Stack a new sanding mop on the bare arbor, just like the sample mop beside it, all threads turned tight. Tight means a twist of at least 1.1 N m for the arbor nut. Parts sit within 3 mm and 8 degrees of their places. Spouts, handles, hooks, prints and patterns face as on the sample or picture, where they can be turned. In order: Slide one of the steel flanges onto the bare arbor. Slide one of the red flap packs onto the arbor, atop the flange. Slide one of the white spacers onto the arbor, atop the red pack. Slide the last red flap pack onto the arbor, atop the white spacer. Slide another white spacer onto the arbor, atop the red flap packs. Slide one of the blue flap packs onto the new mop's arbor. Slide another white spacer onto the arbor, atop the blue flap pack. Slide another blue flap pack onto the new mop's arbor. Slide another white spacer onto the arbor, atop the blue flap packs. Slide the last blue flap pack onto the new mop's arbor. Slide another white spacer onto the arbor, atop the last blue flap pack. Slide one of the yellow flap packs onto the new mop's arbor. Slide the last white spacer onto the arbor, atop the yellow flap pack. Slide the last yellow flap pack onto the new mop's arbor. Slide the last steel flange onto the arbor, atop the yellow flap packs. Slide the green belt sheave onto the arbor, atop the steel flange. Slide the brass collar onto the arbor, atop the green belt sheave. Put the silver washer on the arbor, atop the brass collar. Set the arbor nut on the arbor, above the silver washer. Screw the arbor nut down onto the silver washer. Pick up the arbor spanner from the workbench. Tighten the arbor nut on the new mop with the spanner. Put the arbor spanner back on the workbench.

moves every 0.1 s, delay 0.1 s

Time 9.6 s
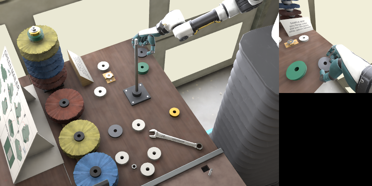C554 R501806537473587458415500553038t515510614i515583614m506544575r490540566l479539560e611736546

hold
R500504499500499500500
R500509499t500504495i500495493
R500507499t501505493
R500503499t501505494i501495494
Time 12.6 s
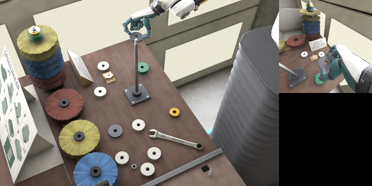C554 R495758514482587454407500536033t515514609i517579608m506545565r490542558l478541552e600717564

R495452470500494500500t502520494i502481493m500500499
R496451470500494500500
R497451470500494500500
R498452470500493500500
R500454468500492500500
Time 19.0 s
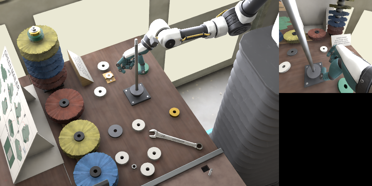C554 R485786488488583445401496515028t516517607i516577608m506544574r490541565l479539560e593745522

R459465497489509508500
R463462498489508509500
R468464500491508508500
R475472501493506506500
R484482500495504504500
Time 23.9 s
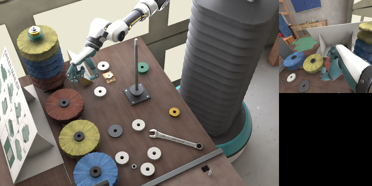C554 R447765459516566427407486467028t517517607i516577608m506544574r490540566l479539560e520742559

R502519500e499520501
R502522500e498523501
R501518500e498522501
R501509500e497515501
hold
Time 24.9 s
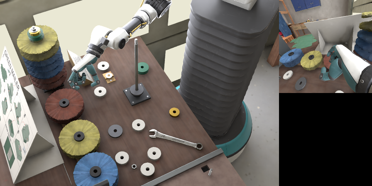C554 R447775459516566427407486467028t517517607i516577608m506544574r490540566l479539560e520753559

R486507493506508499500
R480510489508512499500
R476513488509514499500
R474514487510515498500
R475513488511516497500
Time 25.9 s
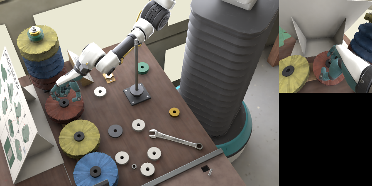C554 R426788452495584446400498506028t517517607i516577608m506544574r490540566l479539560e516742528

R494510509503510500500
R498506506
hold
hold
hold
hold
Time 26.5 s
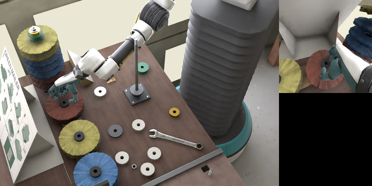C554 R423793456488586451402499521028t517517607i516577608m506544574r490540566l479539560e515740524

R501498501
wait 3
R501502501501501501500
R501507501
R502509500
R502508500
R502504500
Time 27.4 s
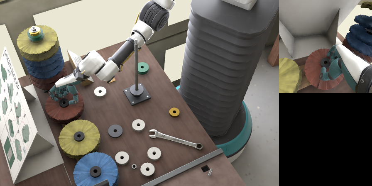C554 R423796456487587452402498521028t517517607i516577608m506544574r490540566l479539560e515739523

hold
hold
Rt500505500i501495500
hold
Ri500495500
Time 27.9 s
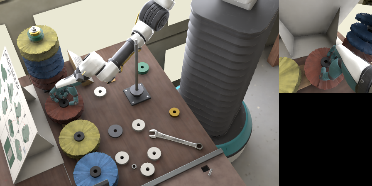C554 R423797456487587452402498521025t517519606i517575608m506544574r490540566l479539560e515738523

Ri499500500
Rt499502500
R502500501t499499500i501497499
Rt499504499i501491497m500500498r500500498l500501498
Rt499510497i502486495m500500497r500500497l501500497
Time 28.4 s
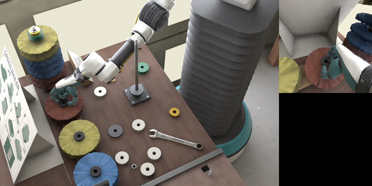C554 R423797456487587452402498521022t517521606i517573607m506544574r490540566l479539560e515738522

Rt500513497i502487496m500500497
Rt500514496i502486496m500500497r500500497l501500497
Rm500500497r500500497
Rt500515495i502486495m500500497l500500498
Rm500500497r500500497l500500498
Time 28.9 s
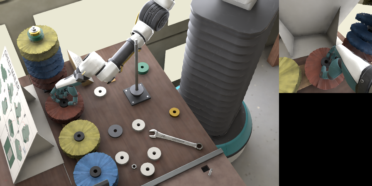C554 R422797456487587452402498521021t517522607i517571608m506544569r490540561l479539555e514738523

hold
R502497501m500500497r500501497l500501498
R502491501
R502482500t500513496i502487495m500500497l500501498
R502471499500499500500t500508497i501491497m500501497r500501498
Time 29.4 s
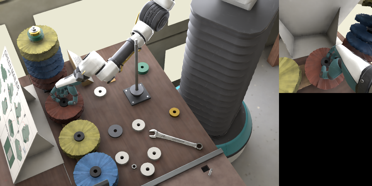C554 R423795456487587452402498521021t517522607i517571608m506544565r490541558l479540553e515739523

R506464498500495500500t500506498i501493498
R511459496500490500500r500501499l500501499
R516457496500485500500r499502499
R519455500500483500500t500508497i501492497
R522454505500482500500t500510497i501491497
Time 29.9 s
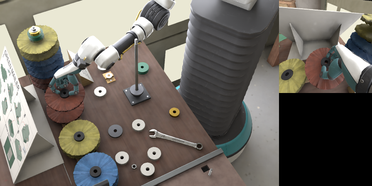C554 R429775455497587450400498503021t517522607i517571608m506545562r490543556l478541551e516744531

R526451508500481500500t501511496i502489496
R529450509500481500500t501513495i502488495
R531449511500481500500t501514495i502487495
R532450512500481499500t500515494i502486494
R533451512500481499500
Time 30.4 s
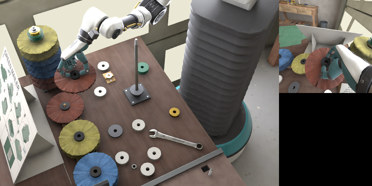C554 R443750460512587452405497470021t518522607i517571608m506545562r490543556l478541551e511745543

R534452512500482499500
R535453512500482499500
R537455513500482499500
R539457513500482500500
R542460513500481499500
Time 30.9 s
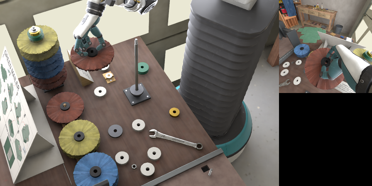C554 R462727466527587459419497442021t518522607i517571608m506545562r490543556l478541551e502740552

R545464512500481499500
R548470513500481499500
R552476513500481499500
R551485513500481499500
R547494511500481499500
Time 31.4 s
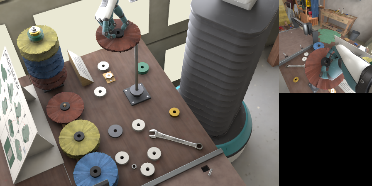C554 R487714474539587470443497418021t518522607i517571608m506545562r490543556l478541551e494732563

R536504508500482499500
R521512504500486498500
R509512500500492498500
R503506499500497499500t500513495i502488495
R501501498500499500500t500508497i501492497
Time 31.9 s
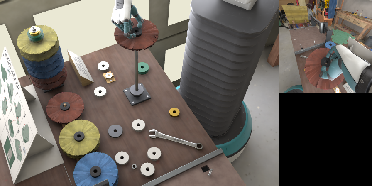C554 R498719477545587479462498408021t518522607i517571608m506545562r490543556l478541551e494731570

Rt500507497i501494498
R502498499
hold
R501502499t500506498
R500506499
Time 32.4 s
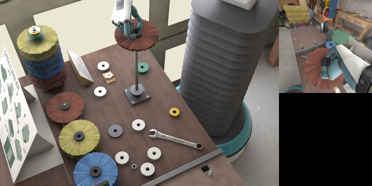C554 R498719477545587480462498408021t518522606i517571608m506545562r490543556l478541551e494731570

R500509499
R501510499
R501514499
R501517499
R501519500
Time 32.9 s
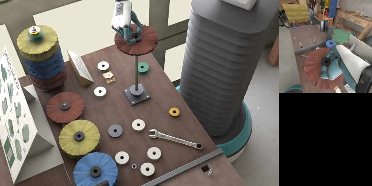C554 R497725477545587480462498408021t518522606i517571608m506545562r490543556l478541551e496734571

R502521500
R502529499
R502538499
R501545499
R501549500t500507498i501493498
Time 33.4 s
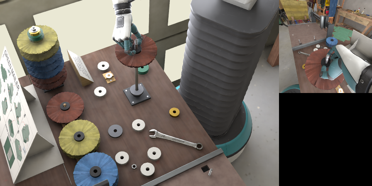C554 R497741477546587480462498408021t518522606i517571608m506545562r490543556l478541551e504741574

R501551500
R501551500500500500500t500508497i501491497
R501551499t500510497i502490496
R501551499t500511496i502488495
R501551500t500513496i502487495
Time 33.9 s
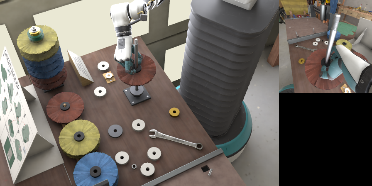C554 R497768477546586480462498407020t518522607i517571608m506545562r490543556l478541551e520751576

R501550500t500514495i502486494
R501546500t500513496i502487495
R501539499t501514495i503486494
R501528499t501515495i503485494
R501519500t501511496i502489496
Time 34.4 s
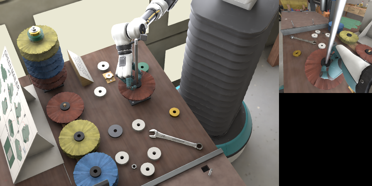C554 R498794477546586480462498407020t517522607i517570608m506545562r490543556l478541551e531757573

R501509500t500504499i500496499
Rt500499500i499501500
Rt499497500i499504500
Rt498495500i499506500
Rt497493500i499508499m500499505r500498504l500499504
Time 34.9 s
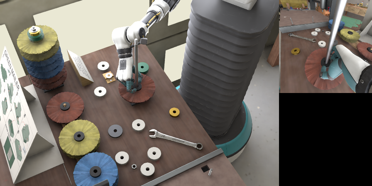C554 R498796477546587480462498408025t517520607i517573608m506545562r490543556l478541551e532757573

Rt499496500i499505500m500499506r500499504l500499503
Rt498498500m500500506r500498507l501498506
Rt500499500i500499500m500500506l501500503
Ri500499500m500500506r500500504l500500503
Rr500500502l500500502
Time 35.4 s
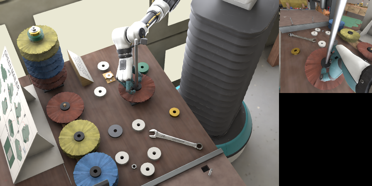C554 R498796477546587480462498408030t516516607i516577608m506544572r490541563l478540557e532757573

Rr500500502
Rr500500502
Rt500500499r500500502l501500501
hold
hold
R501499498l500499501
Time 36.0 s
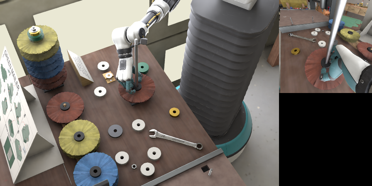C554 R498796477546587480462498408029t516516607i516577608m506544574r490541566l479540559e532757573

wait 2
R500499500
Rt501500500
Rt501500500
Rt500499500
R498496501t499500500
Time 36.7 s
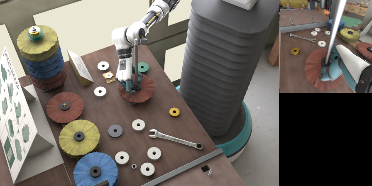C554 R497796476546587480462498408029t517516607i516577608m506544574r490541566l478539560e532757573

R490490504
R483484506500501500500t499496505i499504505
R481482507500504500500
R483483506500508500500
R484483505500513500500i500501501
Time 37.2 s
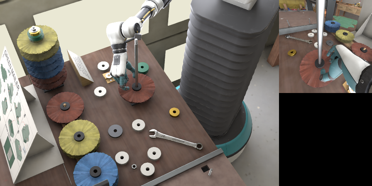C554 R489790479545587477457498410035t515512611i515581613m506544574r490541566l478539560e525754578

R484485503500517500500
R482488502500519500500
R480493501500519500500
R479496500500519500500
R479499499500519500500
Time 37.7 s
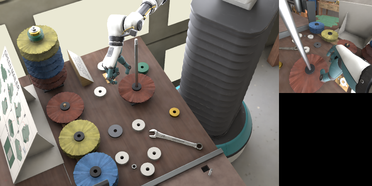C554 R479785480535586464430499428036t515512612i515582613m506544574r490541566l478539560e525753581

R479500498500519501500
R480502497500519501500
R480503497500519501500
R480504497500519501500
R481505498500519501500
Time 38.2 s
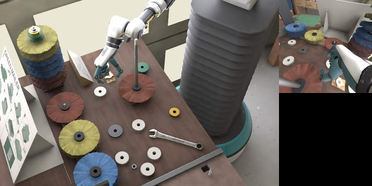C554 R467787478520586454410498456036t515512612i515582613m506544574r490541566l478539560e530756574

R483507498499519501500
R485509498499519501500
R489513498500519501500
R492517499500519501500
R495520500500519500500
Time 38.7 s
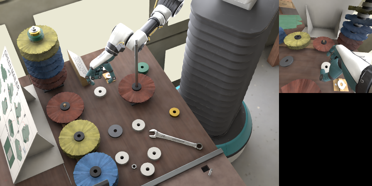C554 R459793478503586449401497489036t515512612i515582613m506544574r490541566l478539560e536759565

R497523501501519499500
R497522501501517499500
R498519502501513500500
R500514502500509500500
R501507501
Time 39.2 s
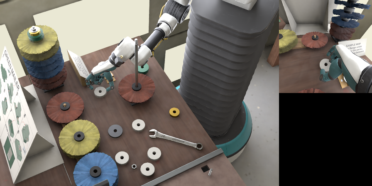C554 R457804478491587451401498515036t515512612i515582613m506544574r490541566l478539560e542761557

hold
hold
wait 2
R500503500501500500500
R500508501
R500511501
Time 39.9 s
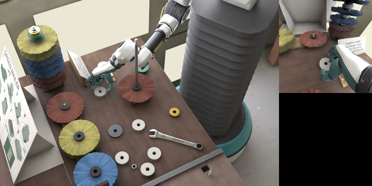C554 R457806479491587451401498516036t515512612i515582613m506544574r490541566l478539560e541760556

R501510501
hold
R502502500
R501501500t499499500
Rt500504495i501495495
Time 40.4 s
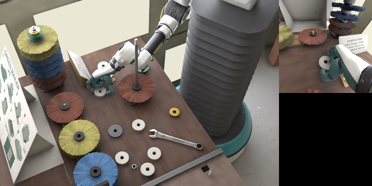C554 R457809479491587451401498516035t516513611i515582613m506544574r490541566l478539560e541760556

hold
Rt500504496
Rt499501502i500499501l501500499
Rt499505503i500494501m500500498r500500497l501501498
Rt499510501i501489499m500500497l501500497
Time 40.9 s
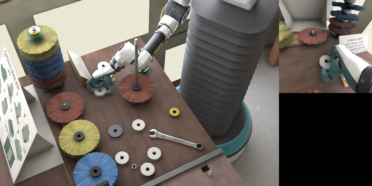C554 R457810479491587451401498516032t516515609i515579610m506544574r490541566l479539559e541760556

Rt501511499i502488498r500500497l501500497
Rt501511498i502489497m500500497r500500497l501500497
Rm500500497r500500497
Rm500500497l500500498
Rm500500497r500500497l500500498
Rm500500497l500500498
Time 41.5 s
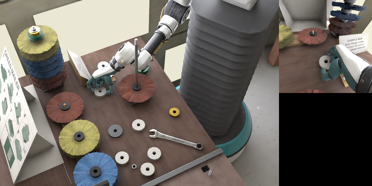C554 R457809479491587451401498516030t516516610i516578610m506544568r490540560l479539554e541760556

R501494500
R501487499m500500497r500501497l500501498
R501479499500498500500
R502472499500494500500
R504464500500489500500t501511498m500501498r500501499l500501499
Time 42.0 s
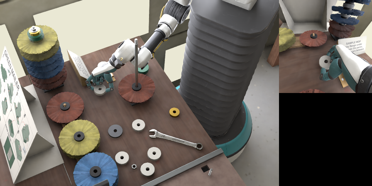C554 R457802479492587451401498512030t516516610i516578610m506544564r490541557l478540552e541760558

R506457499500484500500
R509451499500482500500
R511447498500481500500r499501499l500501500
R512446497500482500500
R512446496500483500500
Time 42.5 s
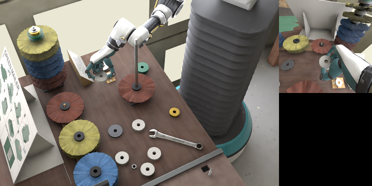C554 R461781478506587451401498485030t516516610i516578610m506545562r490542556l478541551e535759565

R513446495500484500500
R514446495500485500500
R514447495500485500500
R515447495500485499500
R516447495500485499500
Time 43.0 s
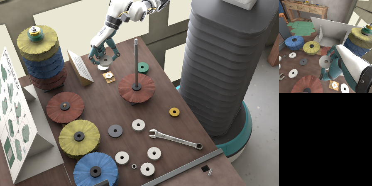C554 R469751476520587455410498456030t516516610i516578610m506545562r489542556l478542551e517751570

R517446495500485500500
R519448496500485500500
R522449496500484500500
R526453497500483499500
R530458498500482499500
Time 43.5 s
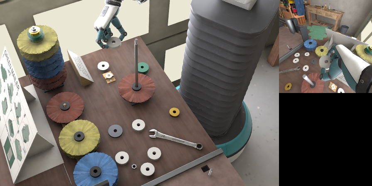C554 R478728475531587461424498435030t516516610i516578610m506545562r489542556l478542551e503741568

R537471499500482499500t502511498r500501500
R541487500500483499500
R534504502500487500500
R522514502500491500500
R511512501
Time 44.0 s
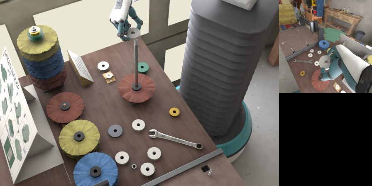C554 R496721476541587472446499416031t517516610i516578610m506545562r490543556l478542551e499737567

hold
hold
R501499499
hold
hold
R502502500499500500500
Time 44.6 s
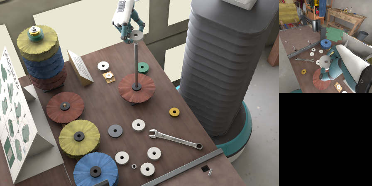C554 R497723476541587473446499416031t517516610i516578610m506545562r490543556l478542551e500738568

R502506500
R502509500
R501510499
R501513499
R502516499
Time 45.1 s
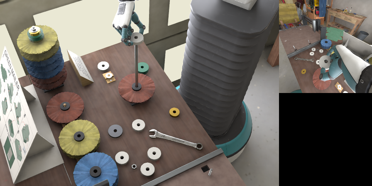C554 R497727477541586472446498416031t517516610i516578610m506545562r490543556l478542551e502740572

R502518499
R502519499
R501526499
R501534499
R501541499
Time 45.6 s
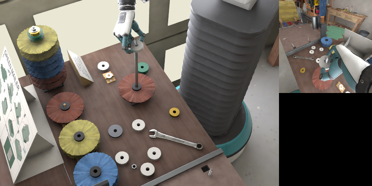C554 R497739477542586472446498416031t517516610i516578610m506545562r490543556l478542551e511747574

R501545500
R501547500i500490498
R501547499
R501548499
R501548499
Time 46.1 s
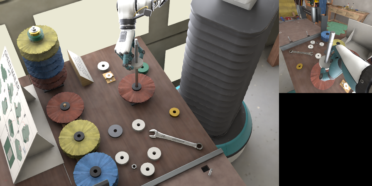C554 R497764476542586472447498415031t517516609i515578610m506545562r490543556l478542551e526755576

R501547499
R501546499
R501541499
R501535499
R501525499
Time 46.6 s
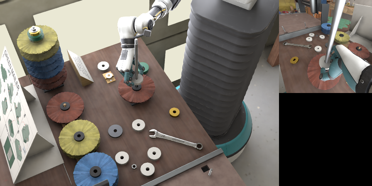C554 R497787476542586472447498415030t517516609i515578611m506545562r490543556l478542551e536758575

R501516499t501508498i501492498
R501507499t500503500i500497500
Rt500499502i500501502
Ri500502503
Rt500499502
